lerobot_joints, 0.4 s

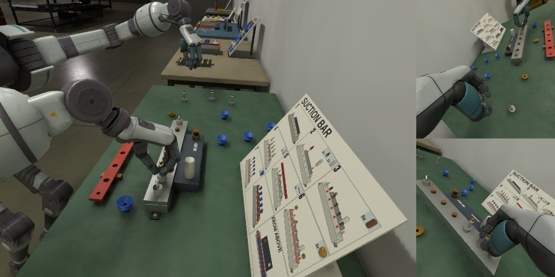R joints 129 41 -84 103 74 -60 31, 811 -26 88, 5 5 -100, 81 59 7, 1, tips 21 47 153, 34 71 155, 9 66 154. L joints 148 90 -89 96 106 -78 -22, 636 602 184, 0 1 -100, -87 50 1, 19, tips 22 -38 153, 34 -78 155, 9 -78 155. Torso joints 271. Base. Camera 1069 -444 497, -25 80 -54, 94 33 5
{"right_j1.pos": 128.8, "right_j2.pos": 40.6, "right_j3.pos": -84.0, "right_j4.pos": 103.1, "right_j5.pos": 74.1, "right_j6.pos": -60.1, "right_j7.pos": 31.0, "right_grip.pos": 1, "right_thumb_x.pos": 21.3, "right_thumb_y.pos": 46.8, "right_thumb_z.pos": 152.6, "right_index_x.pos": 34.3, "right_index_y.pos": 70.7, "right_index_z.pos": 154.9, "right_middle_x.pos": 8.6, "right_middle_y.pos": 66.0, "right_middle_z.pos": 153.7, "left_j1.pos": 148.0, "left_j2.pos": 89.9, "left_j3.pos": -89.5, "left_j4.pos": 96.3, "left_j5.pos": 106.0, "left_j6.pos": -77.6, "left_j7.pos": -22.0, "left_grip.pos": 16, "left_thumb_x.pos": 21.8, "left_thumb_y.pos": -38.4, "left_thumb_z.pos": 153.2, "left_index_x.pos": 34.0, "left_index_y.pos": -77.8, "left_index_z.pos": 154.9, "left_middle_x.pos": 8.9, "left_middle_y.pos": -78.0, "left_middle_z.pos": 155.0, "t1.pos": 270.9, "forward.pos": 0.0, "left.pos": 0.0, "turn_left.pos": 0.0}

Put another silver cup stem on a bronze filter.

{"right_j1.pos": 128.9, "right_j2.pos": 40.6, "right_j3.pos": -83.9, "right_j4.pos": 103.0, "right_j5.pos": 74.3, "right_j6.pos": -60.2, "right_j7.pos": 30.9, "right_grip.pos": 3, "right_thumb_x.pos": 21.3, "right_thumb_y.pos": 45.8, "right_thumb_z.pos": 152.6, "right_index_x.pos": 34.3, "right_index_y.pos": 71.7, "right_index_z.pos": 154.9, "right_middle_x.pos": 8.6, "right_middle_y.pos": 68.1, "right_middle_z.pos": 153.7, "left_j1.pos": 148.0, "left_j2.pos": 89.9, "left_j3.pos": -89.5, "left_j4.pos": 96.3, "left_j5.pos": 106.0, "left_j6.pos": -77.6, "left_j7.pos": -22.0, "left_grip.pos": 16, "left_thumb_x.pos": 21.9, "left_thumb_y.pos": -37.9, "left_thumb_z.pos": 153.2, "left_index_x.pos": 34.0, "left_index_y.pos": -78.1, "left_index_z.pos": 155.0, "left_middle_x.pos": 8.8, "left_middle_y.pos": -78.9, "left_middle_z.pos": 155.1, "t1.pos": 270.9, "forward.pos": -0.1, "left.pos": 0.0, "turn_left.pos": 0.0}
